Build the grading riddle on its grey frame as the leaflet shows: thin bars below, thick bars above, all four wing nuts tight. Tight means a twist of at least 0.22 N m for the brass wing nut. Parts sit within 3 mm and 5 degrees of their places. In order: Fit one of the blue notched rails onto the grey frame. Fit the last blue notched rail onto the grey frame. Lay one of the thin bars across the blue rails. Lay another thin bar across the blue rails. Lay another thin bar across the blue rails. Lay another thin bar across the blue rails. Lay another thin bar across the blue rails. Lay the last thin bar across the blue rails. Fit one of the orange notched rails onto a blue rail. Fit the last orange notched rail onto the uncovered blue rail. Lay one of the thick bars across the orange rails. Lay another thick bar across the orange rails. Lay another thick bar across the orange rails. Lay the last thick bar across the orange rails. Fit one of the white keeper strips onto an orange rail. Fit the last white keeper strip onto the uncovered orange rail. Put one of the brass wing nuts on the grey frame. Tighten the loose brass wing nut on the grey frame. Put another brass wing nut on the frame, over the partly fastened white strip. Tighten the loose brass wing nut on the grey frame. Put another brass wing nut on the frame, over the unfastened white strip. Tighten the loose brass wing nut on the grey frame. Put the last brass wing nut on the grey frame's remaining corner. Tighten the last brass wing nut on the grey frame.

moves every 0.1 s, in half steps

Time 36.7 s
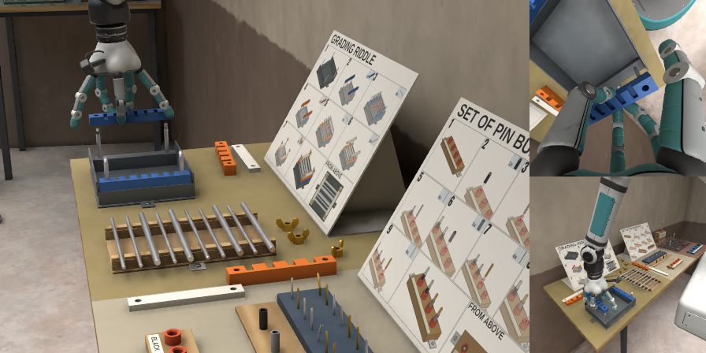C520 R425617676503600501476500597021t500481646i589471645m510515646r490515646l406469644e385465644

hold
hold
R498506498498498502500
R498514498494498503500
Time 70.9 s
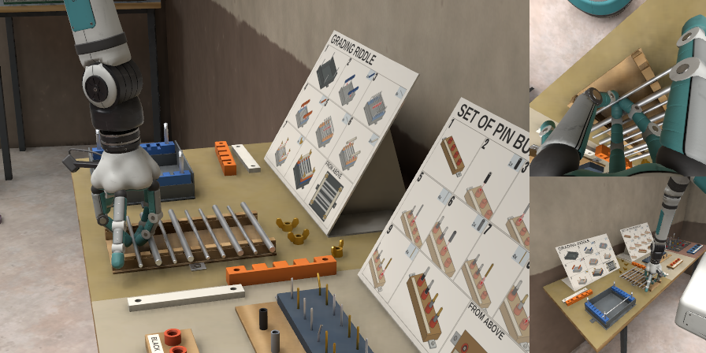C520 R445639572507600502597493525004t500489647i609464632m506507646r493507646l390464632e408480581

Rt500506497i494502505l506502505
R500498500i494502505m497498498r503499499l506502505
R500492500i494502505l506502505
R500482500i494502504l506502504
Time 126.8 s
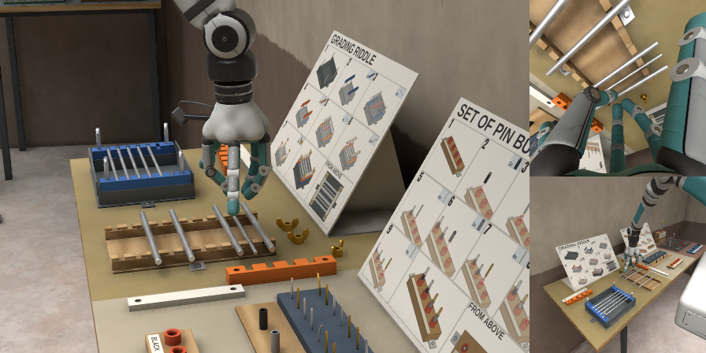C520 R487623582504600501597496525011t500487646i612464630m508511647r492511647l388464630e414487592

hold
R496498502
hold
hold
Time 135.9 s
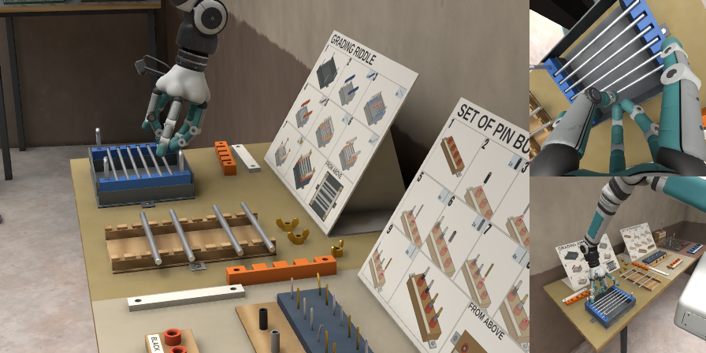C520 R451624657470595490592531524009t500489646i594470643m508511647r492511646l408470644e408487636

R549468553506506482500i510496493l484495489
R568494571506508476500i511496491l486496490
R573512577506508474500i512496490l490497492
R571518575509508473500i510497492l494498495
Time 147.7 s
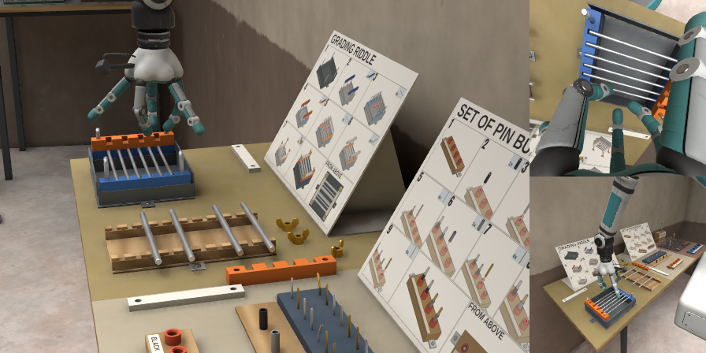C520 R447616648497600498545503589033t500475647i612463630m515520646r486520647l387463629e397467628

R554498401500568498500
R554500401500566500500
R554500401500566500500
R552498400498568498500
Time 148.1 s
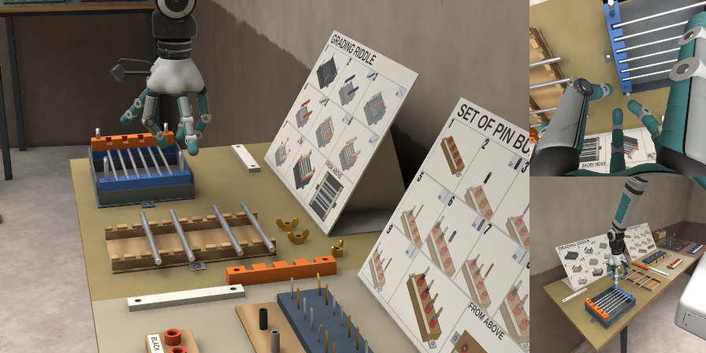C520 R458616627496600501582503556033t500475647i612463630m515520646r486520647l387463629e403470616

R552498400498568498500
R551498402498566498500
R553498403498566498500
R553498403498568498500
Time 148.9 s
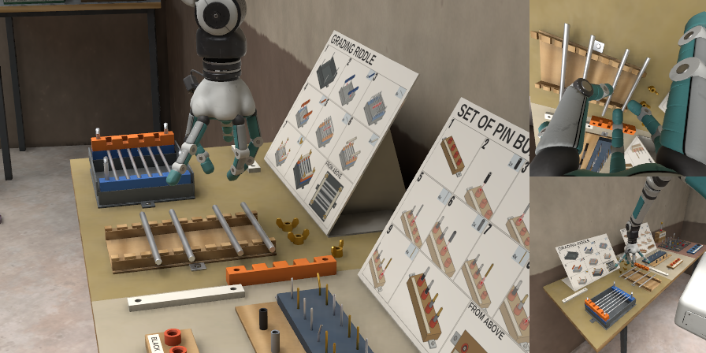C520 R482616585499600502592501460033t500475647i612463630m515520646r486520647l387463629e411480593

R553498403498568500500
R553498403498568500500
R551498402498568498500
R551500404498568498500
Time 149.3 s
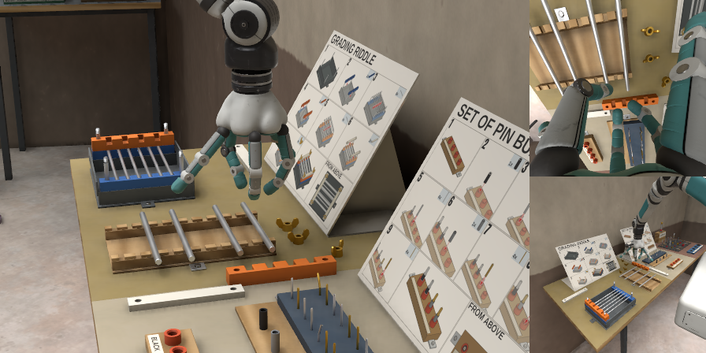C520 R493616564500600501561501421033t500475647i612463630m515520646r486520647l387463629e415491583

R549506408498564500500
R539530427498550500500
R527552450498534498500
R512562477498518498500
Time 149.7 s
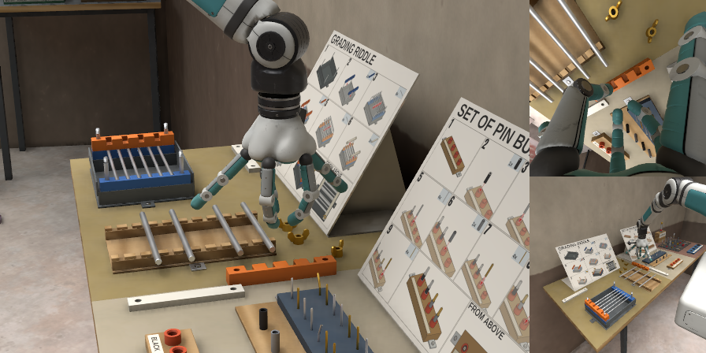C520 R502622548500600501527501404033t500475647i612463630m515520646r486520647l387463629e418508576

R503556494
R498540502
R498524504
hold
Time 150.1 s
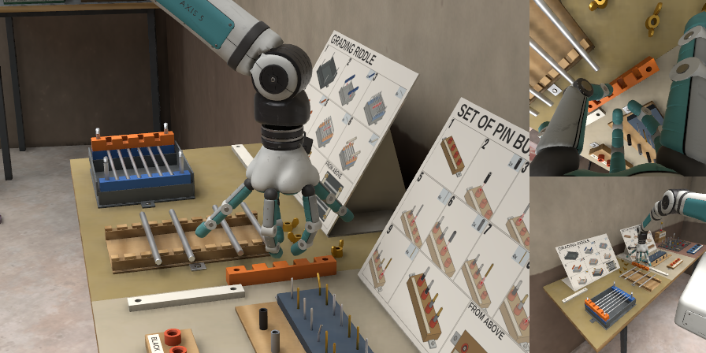C520 R503631547500600500524500403033t500475647i612463630m515520646r486520647l387463629e419517575

R498502502
hold
hold
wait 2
R496496504
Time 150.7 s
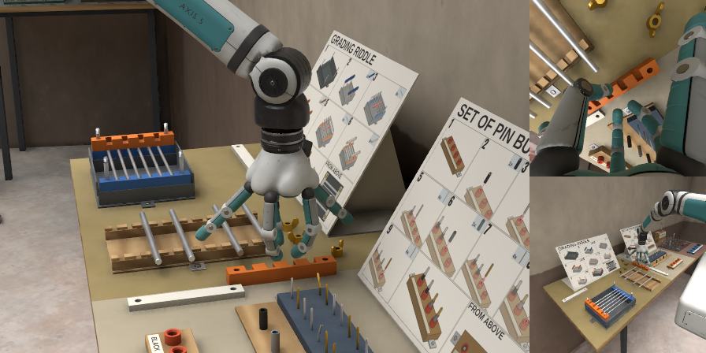C520 R503632547500600500525500403033t500475647i612463630m515520646r486520647l387463629e419517575

R495496506
hold
R498496502
hold
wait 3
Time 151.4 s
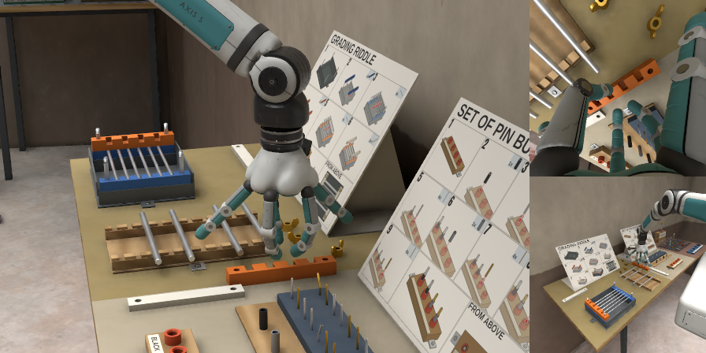C520 R503632548500600500525500403033t500475647i612463630m515520646r486520647l387463629e419516575

R496506500
R496514500
R498520500
R498520500
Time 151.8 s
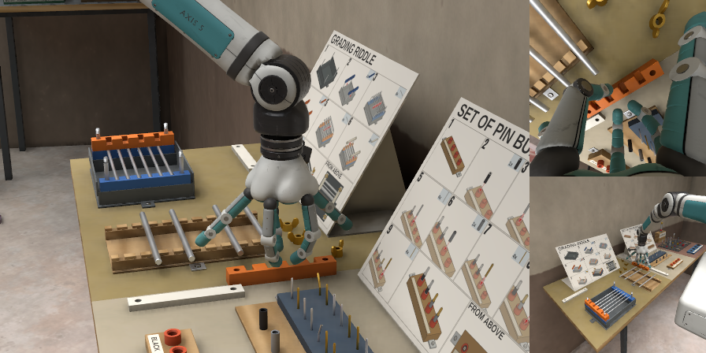C520 R503635548500600500525500403033t500475647i612463630m515520646r486520647l387463629e419519575

R498522500498500500500
R498522500
R496522502
R498516502
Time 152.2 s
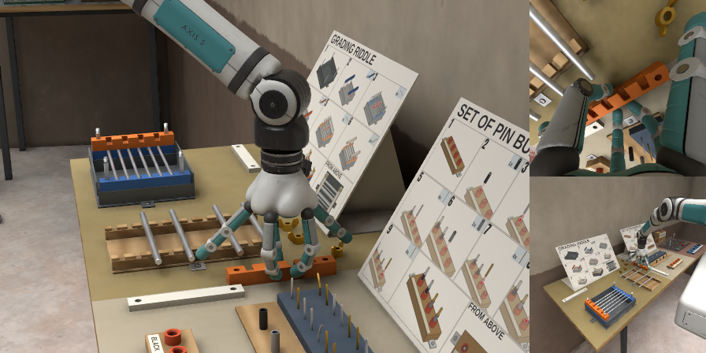C520 R503640547500600500525500403033t500475647i612463630m515520646r486520647l387463629e420524575

R498508502
hold
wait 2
Rt500502500m499500501r502498500
Rt500505500m497497501r503495500
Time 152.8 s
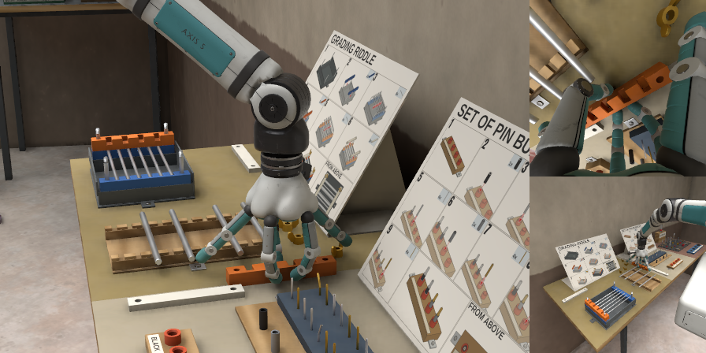C520 R503641548500600500525500403033t500475647i612463630m515520646r486519647l387463629e420525575

Rt500505500r503495500
Rt500505500m497495500r504495500
Rt500501500m496495499r501499499
Rt500500499m496494499
Rt500506497m497496497r504494497
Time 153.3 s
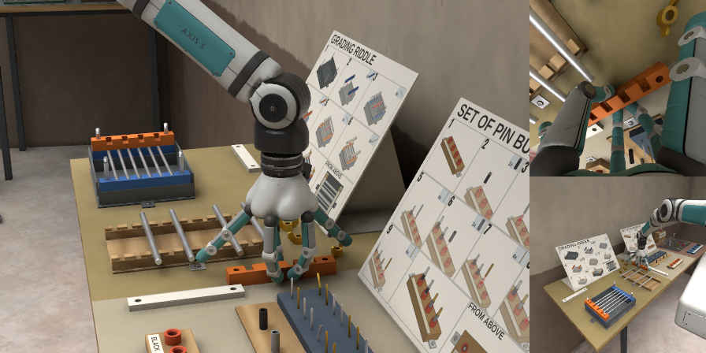C520 R503641547500600500525500403024t500478647i612463630m511515648r489516647l387463629e420525575

Rt500515493i498501502m494491494r508489494l503501503
Rt500522488i494502505m491487490r511485490l506502506
Rt500522488i493503506m491485490r510484490l507503507
Rt500521488i494502505l507503506
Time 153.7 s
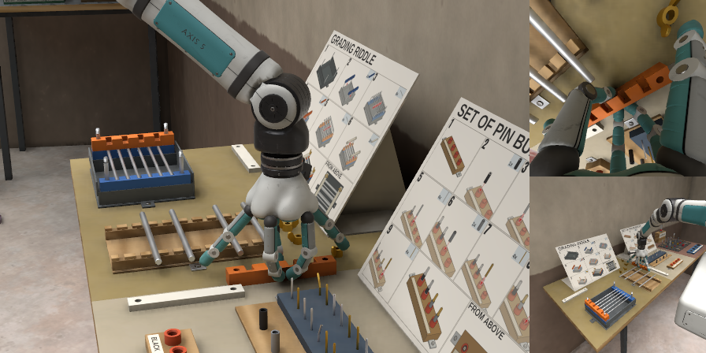C520 R503641548500600500525500403020t500481646i606465635m509515646r491515646l393465634e420525575

R498490500i494502505r509483490l507502505
R498480500i494502505r508483490l505502504
R496464502i494502504
R493454507i497501502
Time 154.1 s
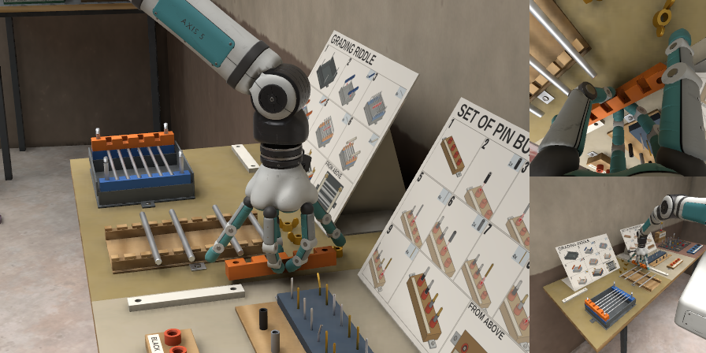C520 R502636548500600500525499403020t500481647i599468640m509515646r491515647l400468640e420521575

R482444524
R463444547t500520488i497501502m493485490
R447454567
R438468581m493485491r507482489l501500500
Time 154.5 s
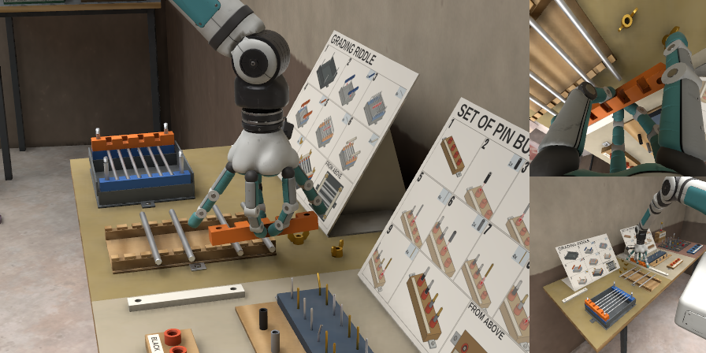C520 R496627556501600499525499403020t500481647i597468641m509515646r491515646l400468640e418503579

R435478588
R435478588
R433478588m494485491l504501502
R434478586l506502503
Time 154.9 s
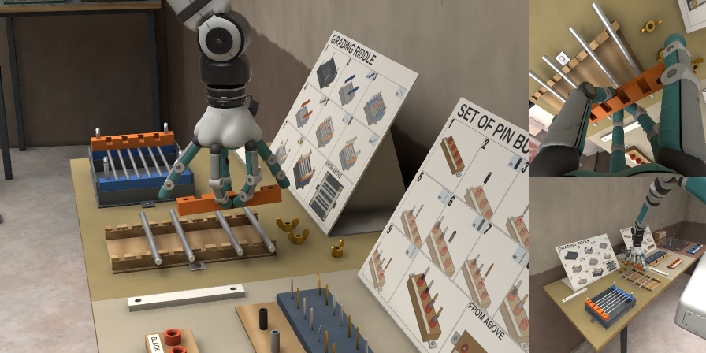C520 R483623575501600499525499403020t500480647i596469642m509515646r491514646l402468641e413486588

R434480586
R436478586r507482489l505502503
R436478586l505501502
R434478586
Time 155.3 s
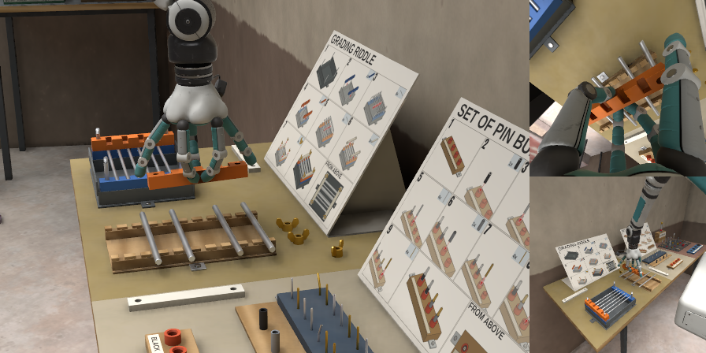C520 R468619596501600499525499403020t500480647i596469642m510515646r491514646l410471645e408475598

R434480586m495485492r506481489
R436480586
R436480586
R436478584
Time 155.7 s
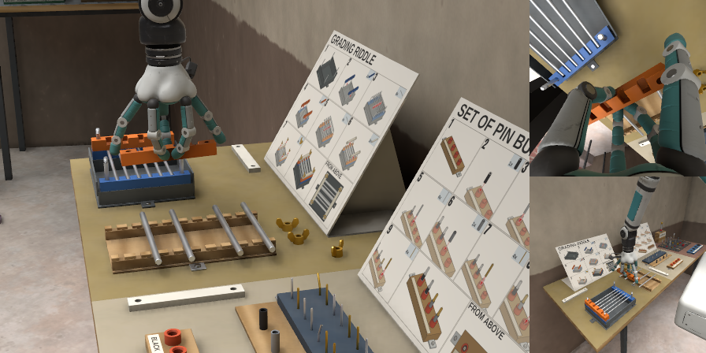C520 R454615614501600499525499403020t500480647i596469642m510514646r491514646l411471645e401466608

R438480581
R445484573
R457498556
R468512539
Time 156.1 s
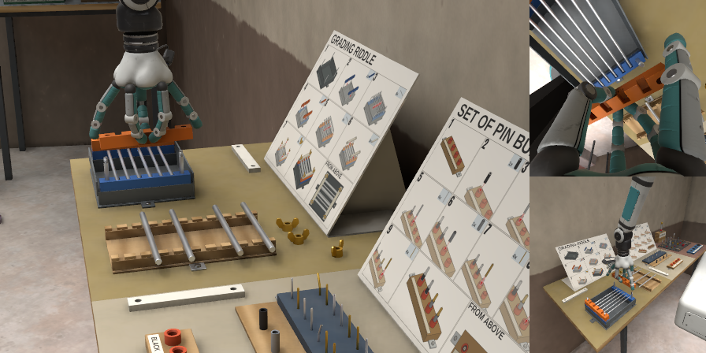C520 R444613629501600499525499403020t500480647i596469642m510514646r491514646l411471645e395461617

R482520520m496484492r506481489
R491516505
R498508498
hold
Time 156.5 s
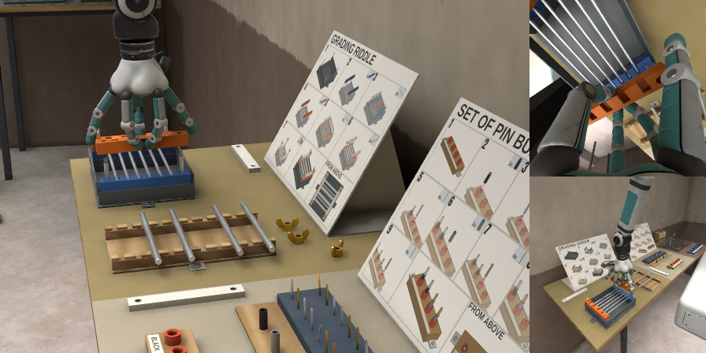C520 R442616631500600499525499403020t500480647i596469642m510514646r491514646l411471645e396463619

hold
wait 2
Rm496485492r505480488
R500500496
hold
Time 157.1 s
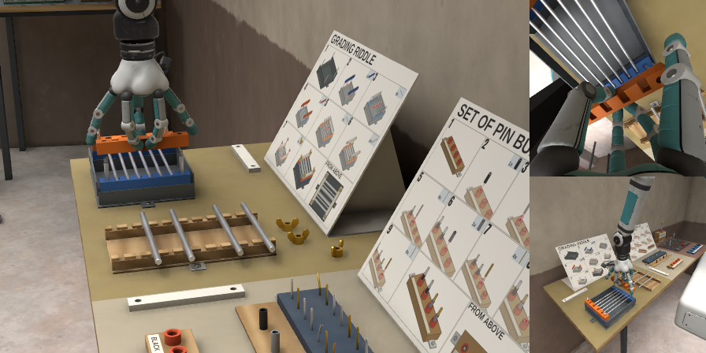C520 R442616630500600499525499403020t500480647i596469642m510514646r491513646l411471645e396463619

hold
hold
R500506496502500502500t500522487m497485492r505481489
R500512496504498504500
R500514496
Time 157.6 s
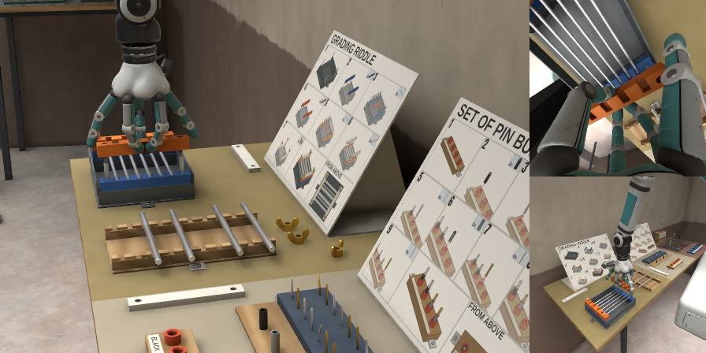C520 R442618630499600501525501403020t500480647i596469642m510514646r491513646l411471645e398465618

R500510498502500502500
R498508498
R498506498500500500500
R498502498m498485493r504480489
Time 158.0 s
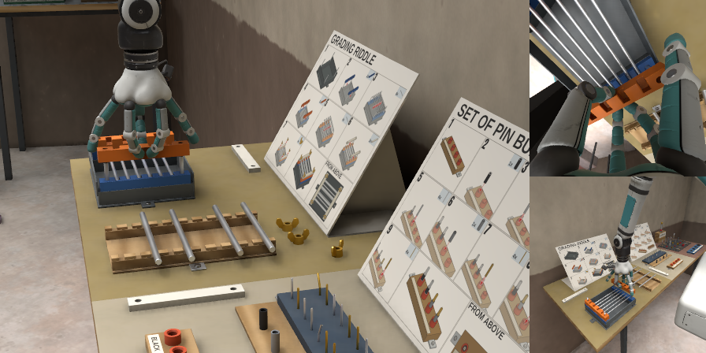C520 R442620630497600501525502403020t500480647i596469642m510514646r491513646l411471645e399467618

hold
hold
R498504498
R498510498
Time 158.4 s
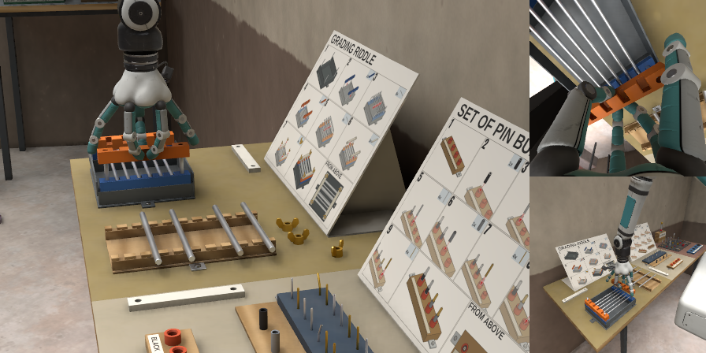C520 R442621630498600501525502403020t500480647i596469642m510514646r490513646l411471645e400467618

R500512498
R500512498
R498516498
R498520498
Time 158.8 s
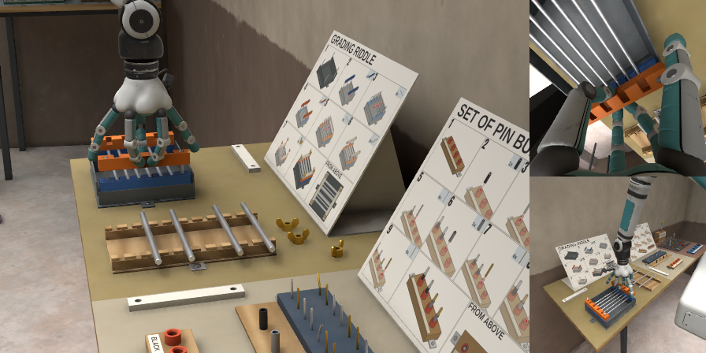C520 R443625630498600501525502403020t500480647i596469642m510514646r490513646l411471645e402469619

R498522500
R498522500
R500516498
R498512498
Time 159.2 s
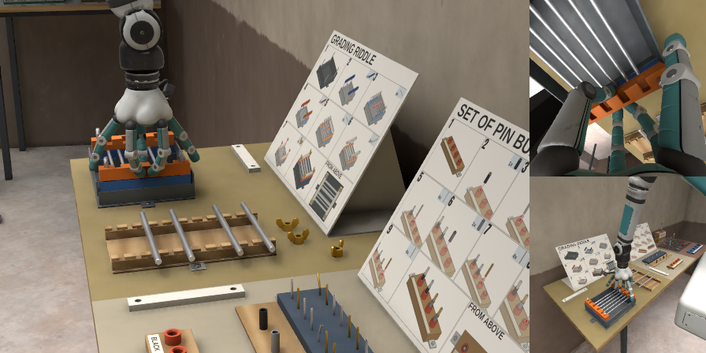C520 R443629630497600501525502403020t500480647i596469642m510514646r490513646l411471645e404473619

hold
R498502498m499485493r503480489
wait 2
Rt500512494m499493497r503491495
Rt500501500m499500500r501500500
Rt500499500m501500500r499500500
Rm501500500r499500500
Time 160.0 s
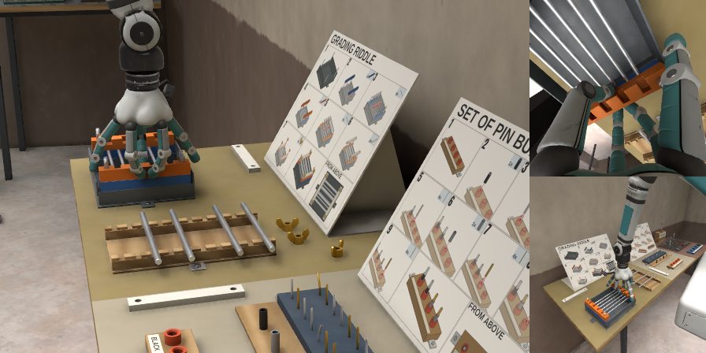C520 R443629630498600501525502403022t500478647i596469642m510515646r490515646l411471645e405473619

Rt500500499m501500500r499500500
Rt500499500i501500499m502501500r499501500l498500499
Rt500496500i502499499m504505500r496504500l497499499
Rt500496500i509497494m505506500r495506500l487496493
Ri510497493m503504500r496505500l484495491
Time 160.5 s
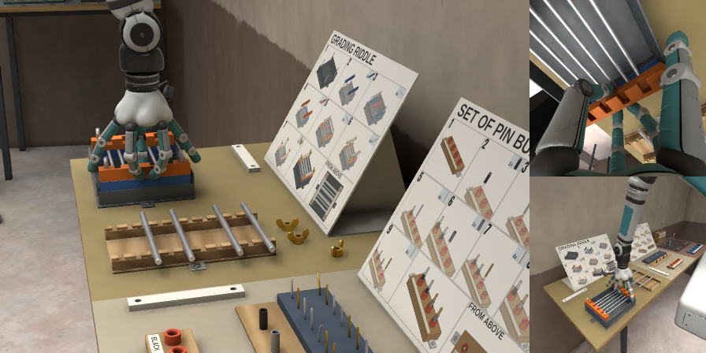C520 R443630630498600501525502403031t500474647i600468640m514519646r487518646l406469643e405473620

Rt500501499i510497492r498502500l485495490
R498492498i508497493l489497492
R498478498i506498494l495499496
R500456498500498500500i504499496l494498494
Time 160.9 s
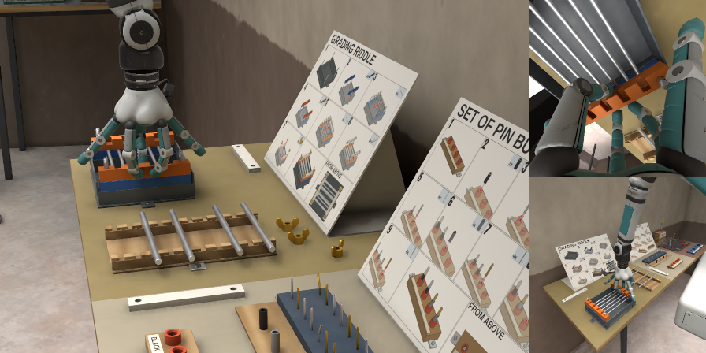C520 R443628630498600501525502403034t500475646i609465633m515520646r485520646l392465633e404472619

R501434494500496500500i504499496l496499496
R503438472500480500500i502499498l496499496
R506466438500452500500l498499498
R512494413500432500500
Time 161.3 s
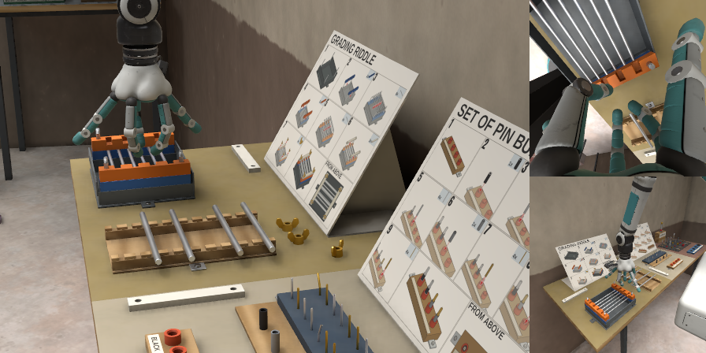C520 R443617624498600501542501409034t500475646i608465633m515520646r485520646l390465632e398464614

R515506405500426498500i504499496
R513510405500426498500l496499496
R511512405498424498500
R513512405498424498500i502499498
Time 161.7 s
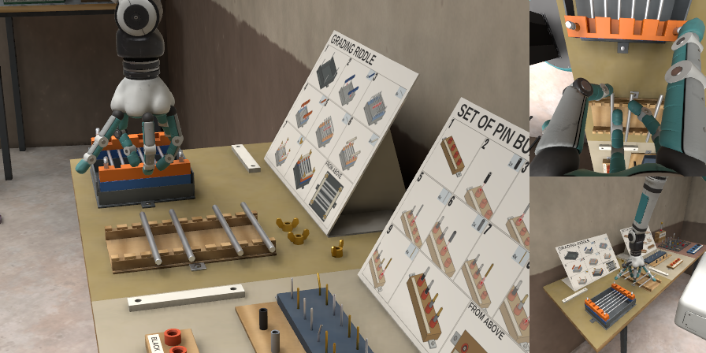C520 R447619604499600500583501444034t500475646i609465633m515520646r485520646l390464632e401466603

R513512407500424498500l497499497
R513510409500428498500
R510510415498432498500i504499496
R507508426498440500500
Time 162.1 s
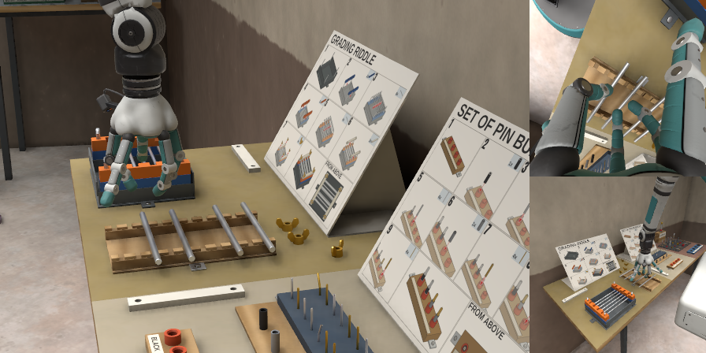C520 R449622584500600500600500494034t500475646i608465633m515520646r485520646l390464632e402469592

R508506440500450500500l496499496
R504504456500464500500
R503502472498478500500
R499500486498488500500
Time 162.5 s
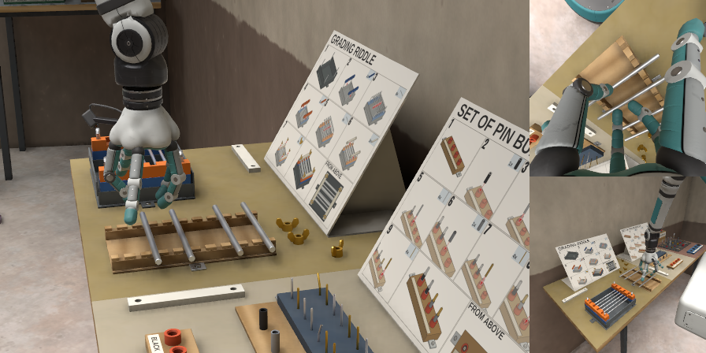C520 R451623574500600500598500522034t500475646i608465633m515520646r485520646l389465631e403471586

R499500494
hold
hold
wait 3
R498498502
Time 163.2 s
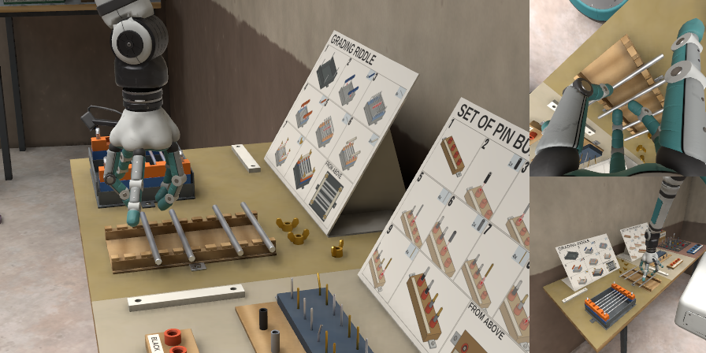C520 R451624574500600500597500524034t500475646i608465633m515520646r485520646l389465631e403472586

hold
R498498502
hold
hold
R498504500t500501500m499499500r501499500l498499498
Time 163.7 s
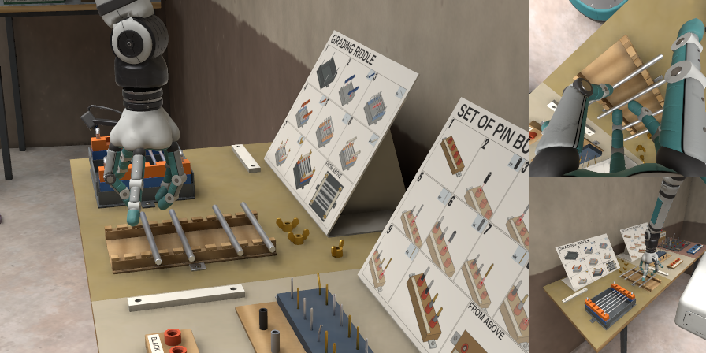C520 R451624574500600500597500524034t500475646i608465633m515520646r485520646l389464631e403472586

R498510500t500504500m497496500r503496500
R498514500t500508500m495493500r505494500
R498514500t500504500m497496500r503496500
R498514500t500504500m497496500r503496500l498499498
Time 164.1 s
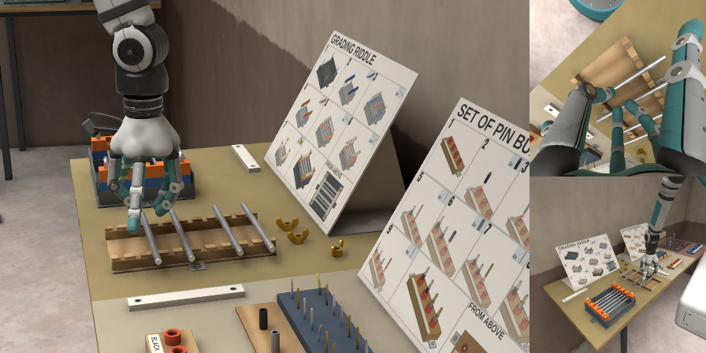C520 R451627574500600500597500524022t500481646i608465633m511515647r489515647l389464631e405474586

R498514502t500503499m498498499r502498499
R498514502t500513493i502499498m493490494r507491494l501500500
R498514500t500501500i504498496m499498500r501499500l499500499
R500512500t500504498i504499497m498496498r503496498l499500499
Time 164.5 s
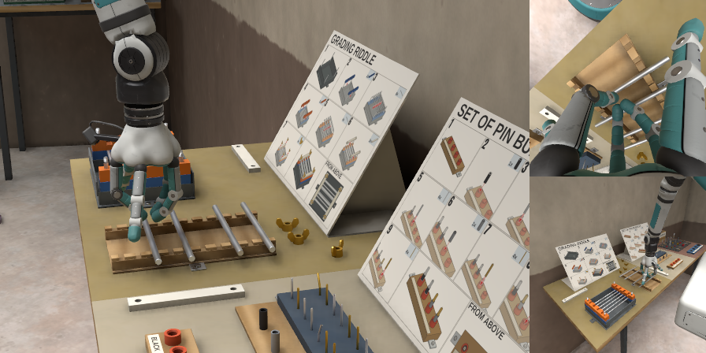C520 R451630574500600500597500524009t500488644i609464633m508510645r492511645l391465632e407476585

R498514500t500511493i501500499m493491493r507490493l501500500
R498514500500498498500t500497502i503499497m501502501r499502501l497499497
R498514500t500502500i500500499m497498499r503498499l498499498
R500512500t500491506i503499497m502506504r498506504l495498495
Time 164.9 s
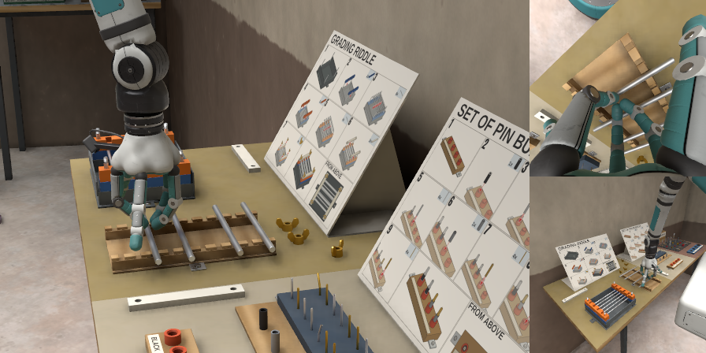C520 R451633574500600500597500525004t500490643i610464631m507508644r493508644l391465633e408478585

R498514500t500498501i501500499m500502501r500501501
R498514502t500495503i502499498m502504502r498504502
R498516502l497499498
R498514500r499502501
